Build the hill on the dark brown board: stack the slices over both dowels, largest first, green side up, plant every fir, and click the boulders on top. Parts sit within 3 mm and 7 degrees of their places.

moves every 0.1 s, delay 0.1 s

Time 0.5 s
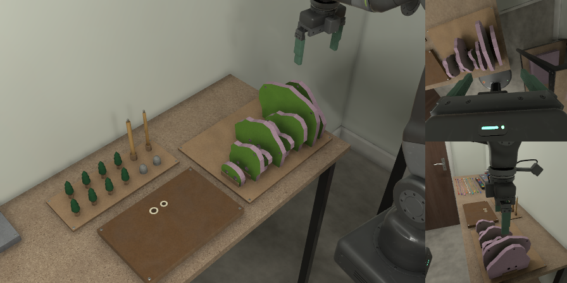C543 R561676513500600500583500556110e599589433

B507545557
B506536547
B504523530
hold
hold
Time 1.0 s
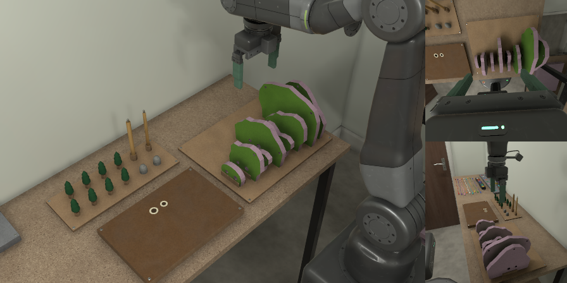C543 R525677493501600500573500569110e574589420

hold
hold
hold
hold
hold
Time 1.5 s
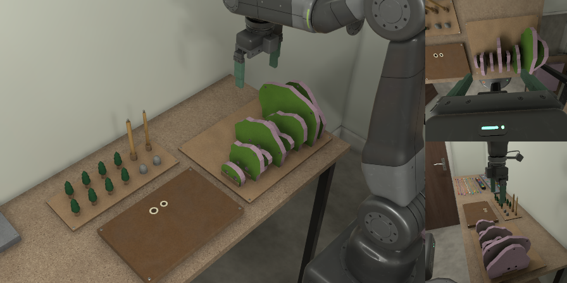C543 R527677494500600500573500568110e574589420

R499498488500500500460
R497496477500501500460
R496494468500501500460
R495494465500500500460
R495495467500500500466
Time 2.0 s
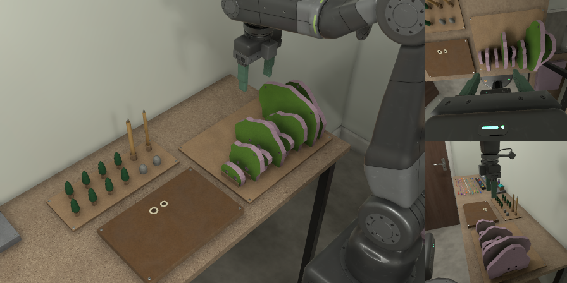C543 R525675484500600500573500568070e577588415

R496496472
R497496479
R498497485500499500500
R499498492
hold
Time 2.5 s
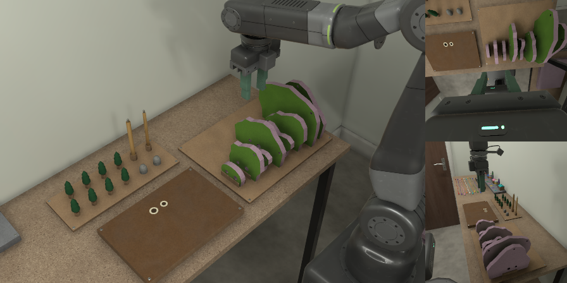C543 R523673472500600501573499568040e583587408

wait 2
R500500500
R498501500500499500494
R487504503500496501500
R475509505500493501500
R464513507500490501500
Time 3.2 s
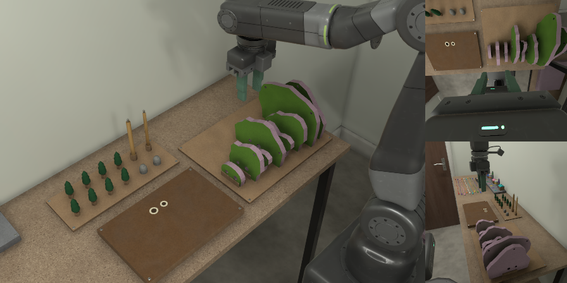C543 R519674473500600500570500571035e582587409

R458515508500488501500
R455516509501487501500
R454516509501486501500
R454516508500486502500
R455516509500486502500
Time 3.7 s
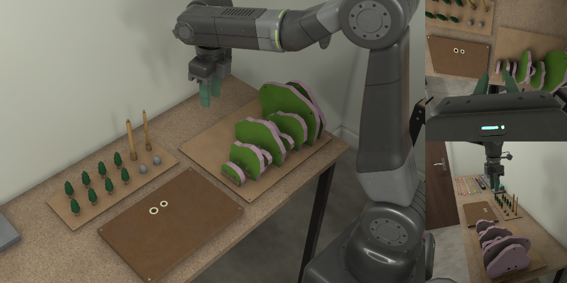C543 R496683478499600501552500586034e564591419

R455516509501486502500
R455516509501487502500
R455515508501487501500
R455515508501486501500
R455516509500486502500
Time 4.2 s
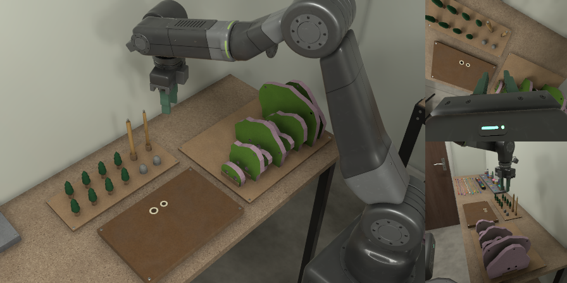C543 R471692483497600501528500596034e544601427

R456516509500487502500
R459514508501488502500
R464512507501489501500
R472510506500491501500
R479507504500493501500
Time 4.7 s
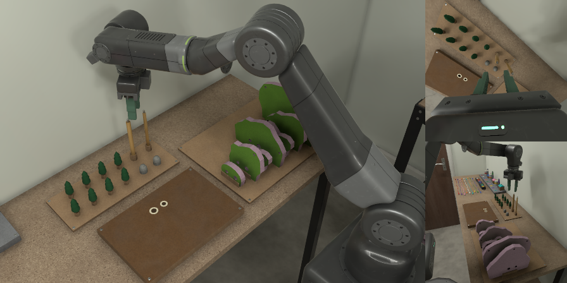C543 R450699487495600500508500600034e525615434

R489503502
hold
hold
hold
hold
R502499500
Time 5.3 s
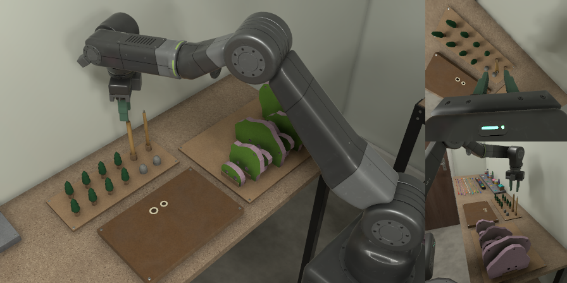C543 R444701488494600500501500600034e521619436

R503498500
hold
hold
hold
R502512500
R502526500
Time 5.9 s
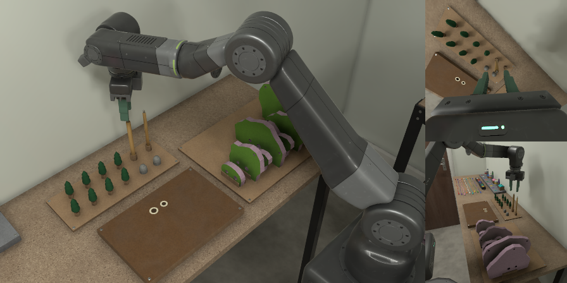C543 R445701488494600500502500600034e521619436

R502535501
R501536500
R501534500
R501531500
R502524500
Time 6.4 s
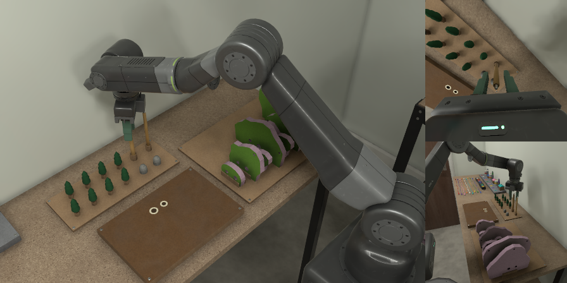C543 R445720488494600500502500600034e517624438

R502517500
R501508500
hold
hold
R501499499500500501466
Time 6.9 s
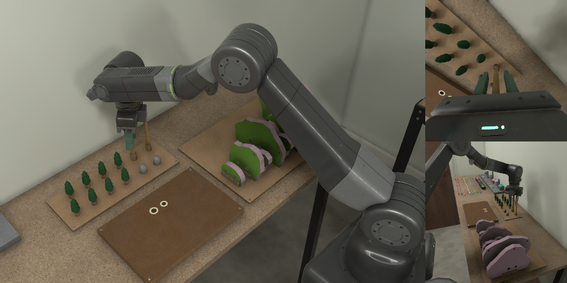C543 R445727489494600500502500600034e515627439

hold
R502499500
hold
hold
hold
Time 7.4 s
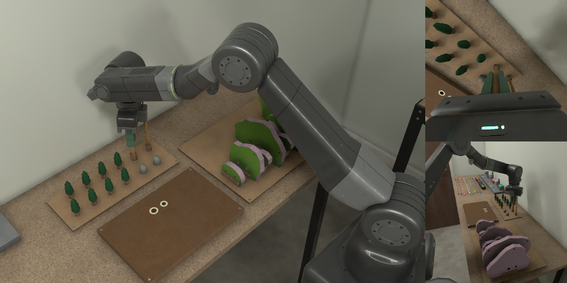C543 R445727489493600500502500600011e515626439

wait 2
R501484499
R502471497
R507468485
R512476471
R516485460
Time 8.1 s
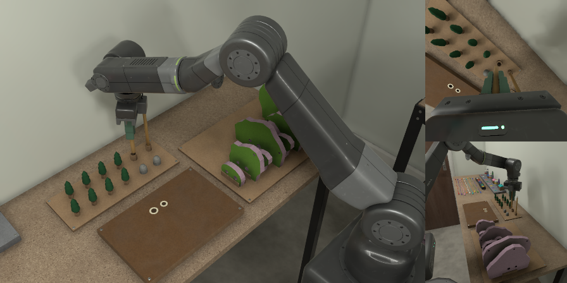C543 R447716484493600500502500600011e519621436

R518494455
R518501453
R518504453
R519505453
R519504453
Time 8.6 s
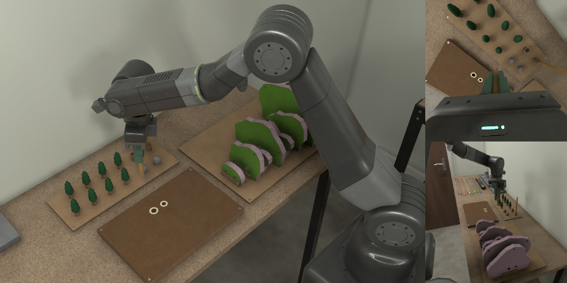C543 R455715460493600500502500600011e528609423

R518505457
R515506463
R511510474
R507512485
R503508494
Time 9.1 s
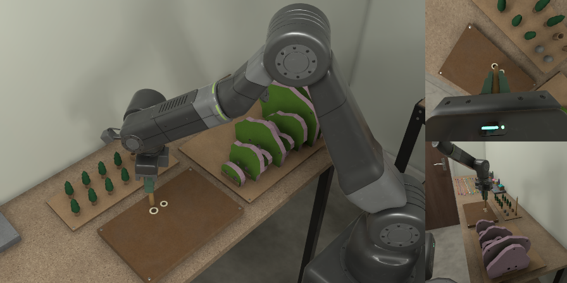C543 R462720441493600500501500600011e533604413

R502503498
hold
hold
R501501501
R501504502500500499500
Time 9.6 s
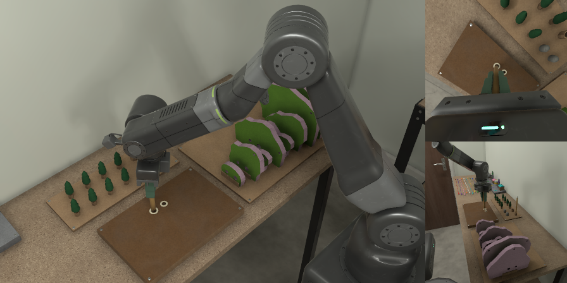C543 R463722440493600500502500600011e533604412

R502506501
R502506500
R502507500
R501509500
R501513500
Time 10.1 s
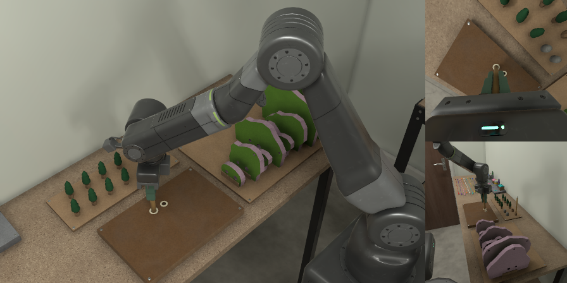C543 R463725440494600500502500600011e531605413

R501516500
R501518500
R501518500
R501515500
hold
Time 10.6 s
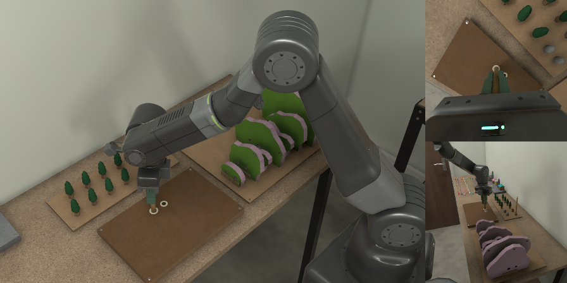C543 R463727440494600500501500600011e529607413

hold
R502510500
R502505500
R502501500
R502498500
R502497500
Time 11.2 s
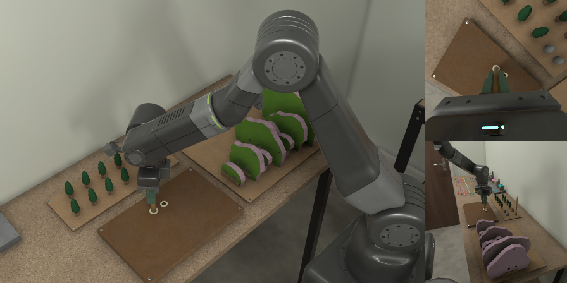C543 R463727440494600500501500600011e529607413

hold
hold
R502497500500500500513
hold
hold
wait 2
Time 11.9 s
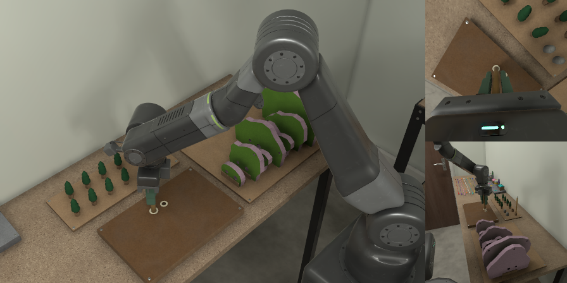C543 R463727440494600500502500600024e530606413

hold
hold
hold
R502484500
R501468500
R501455500
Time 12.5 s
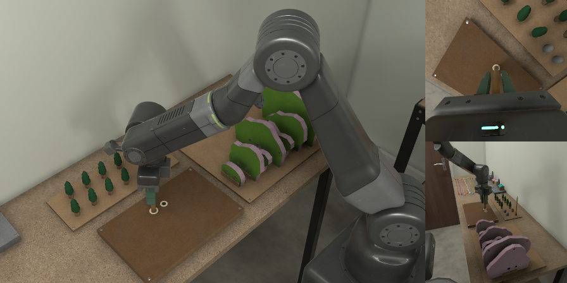C543 R463725440495600500502500600024e531605413

R501452502500500500510
R499459516
R496471532
R494485545
R493494550
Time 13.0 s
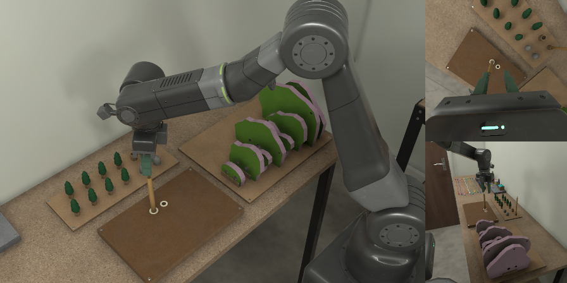C543 R462703447494600500502500600034e539600414

R493498553
R493498553
R493498552
R493498551
R493498549
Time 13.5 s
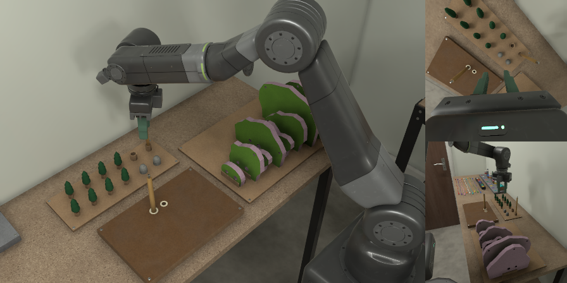C543 R458702475494600500501500600034e532607427

R494499545
R496499536
R497498525
R499498513
hold
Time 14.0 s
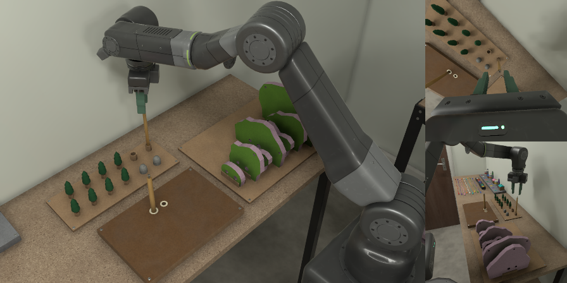C543 R454701496494600500502500600034e526616439

hold
hold
hold
hold
R501513500
R501526501
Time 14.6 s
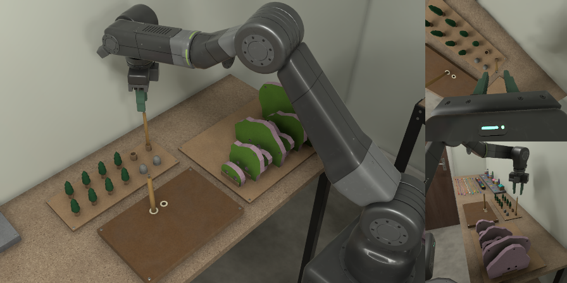C543 R454701497494600500502500600034e526617440

R501535501500500501500
R501536500
R502534499
R501531500
R501524500
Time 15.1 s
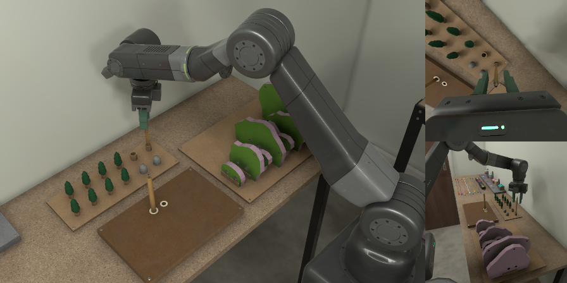C543 R454718497494600500502500600034e522621442

R501517500
R501508500
hold
hold
R502499499500500500466
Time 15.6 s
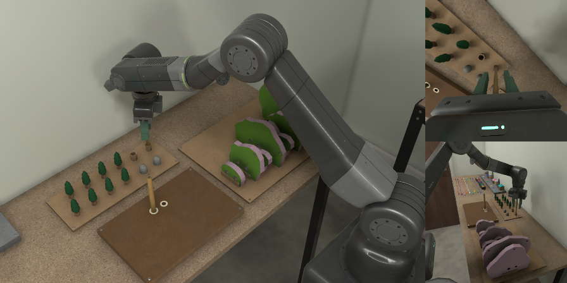C543 R454727498493600500502500600034e520624443

hold
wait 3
R501499500
hold
hold
R501483499
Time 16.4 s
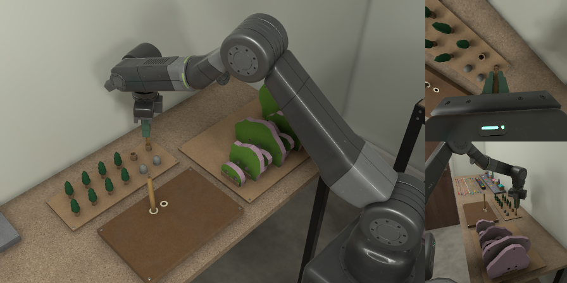C543 R454727497494600500501500600008e520624443

R502467497
R505460485
R509463471
R512467460
R514471455
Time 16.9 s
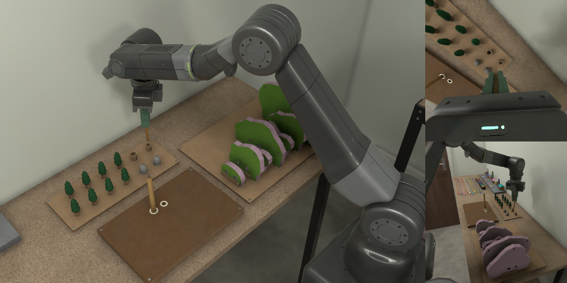C543 R456712491493600500502500600008e526616437

R514473453
R514473453
R515473454
R515473454
R515474453
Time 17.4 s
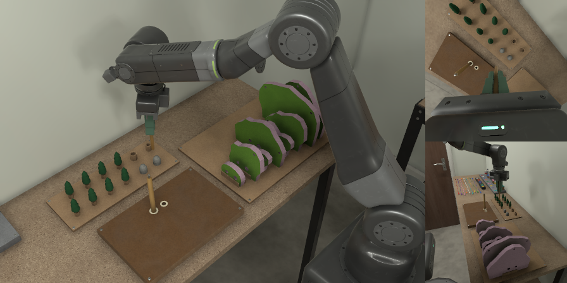C543 R463697467493600500502500600008e539602422

R514479455
R511501465
R507526477
R503544490
R502550497
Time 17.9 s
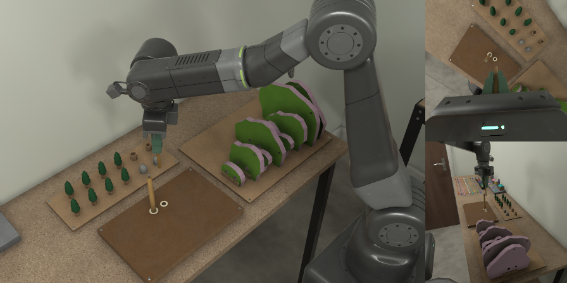C543 R469695446494600500502500600008e548596412

R501549500
R501542500
R501531500
R502521500
R501510500
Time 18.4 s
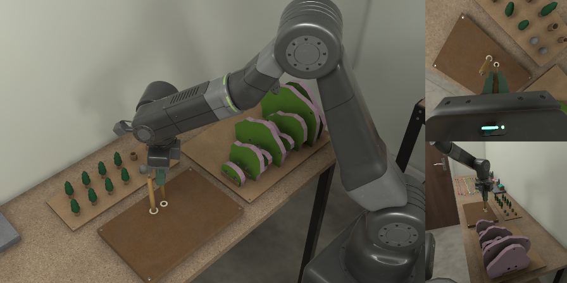C543 R469719445494600500502500600008e537601414

R501503500
hold
R502499500
hold
R501501501500500499500
R501504501
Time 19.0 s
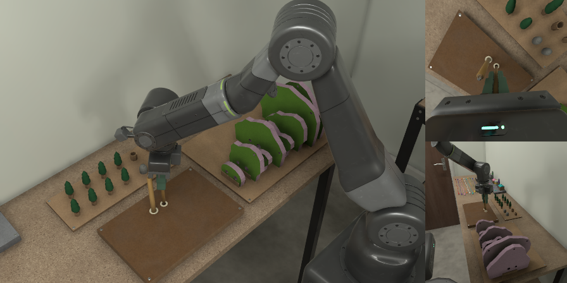C543 R469722445494600500502500600008e536602415

R501506500
R501506500
R501508500
R502510500
R502513500
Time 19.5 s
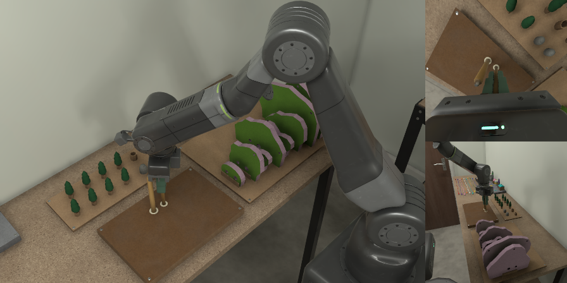C543 R468725446494600500501500600008e533604415

R502515500
R501517500
R501517500
R501515500500500499500
hold
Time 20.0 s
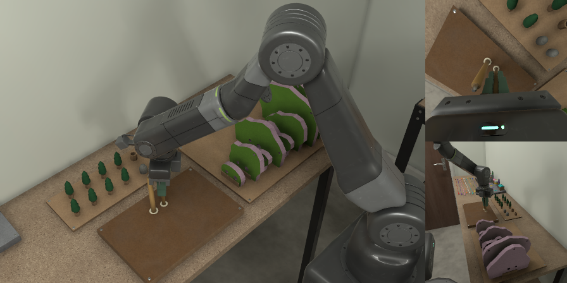C543 R468727446494600500501500600008e531605416

hold
R502510500
R502505500
R502501500
R502498500
R502497500
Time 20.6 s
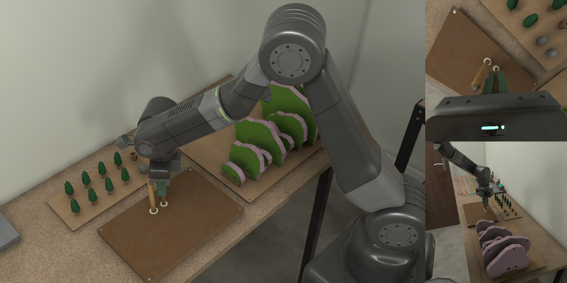C543 R468727446494600500501500600008e532605415

hold
hold
R502497500500500499513
hold
hold
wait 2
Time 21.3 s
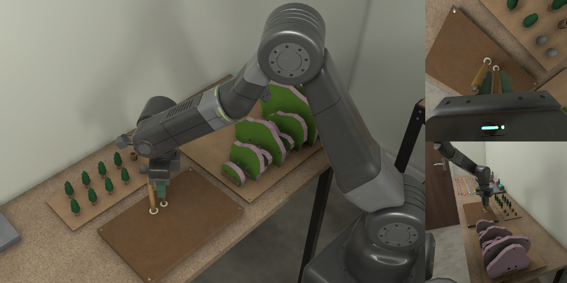C543 R469727446495600500501500600021e532605415

hold
hold
hold
R501484500
R501467500
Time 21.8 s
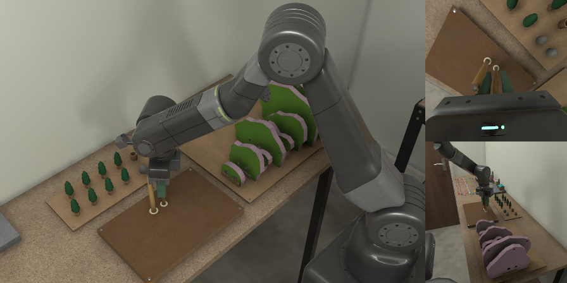C543 R469726446496600500501500600021e532605415

R502453500
R502448500500500501507
R505447504500501500500
R511452510500503500500
R523469523500507499500
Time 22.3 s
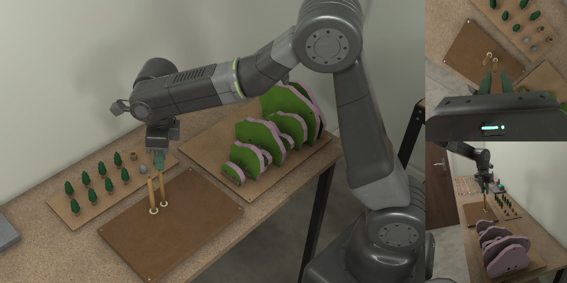C543 R470701447495600500503500600021e545597413

R534486534500511499500
R538496540500513499500
R539499540500513499500
R540500540500513499500
R539500540500513499500
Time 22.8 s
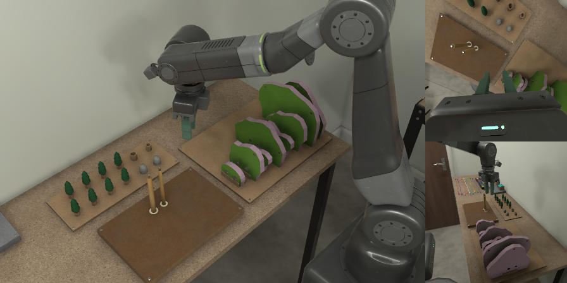C543 R488695465496600501523500597028e556593417

R539499540500512499500
R539499539500512499500
R539499539500513499500
R539500539500513499500
R539500540500513499500
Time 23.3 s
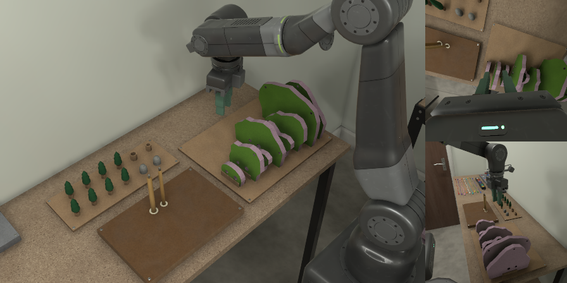C543 R508695487498600500546501589028e562592424

R539500540500513499500
R539499539500513499500
R538499538501512499500
R535499535501511499500
R530499530500510499500
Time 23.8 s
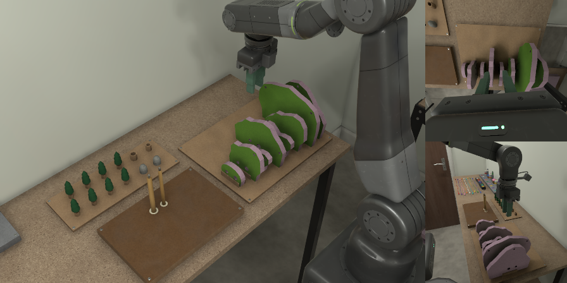C543 R529695508499600500565500576028e566594433

R523500522500508499500
R516500515500505499500
R508499507
R502499502501501500500
R500499499
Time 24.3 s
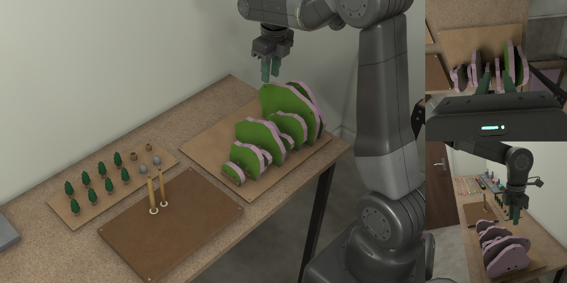C543 R538695517500600500572500569028e568595439

hold
hold
hold
R499499498
hold
hold
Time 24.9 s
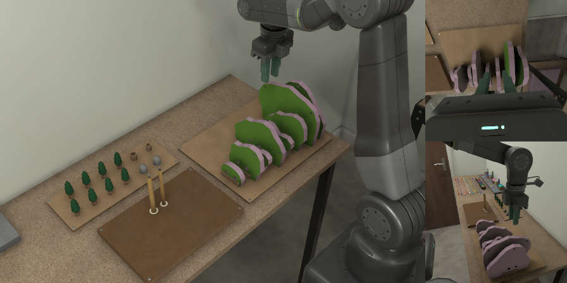C543 R538695517500600501573500569028e568595439

hold
R513503499
R526507500
R534509501499500500500
R533512501
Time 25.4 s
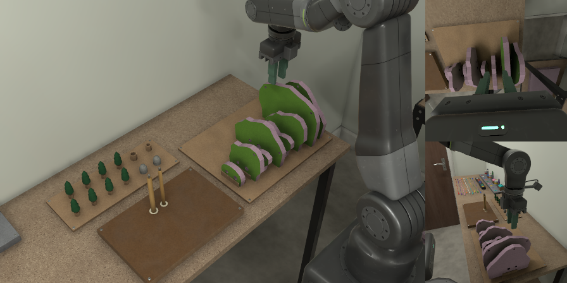C543 R543697517500600501573500569028e570595439

R523519501
R511523500
R503522499
R501517499
R501510499
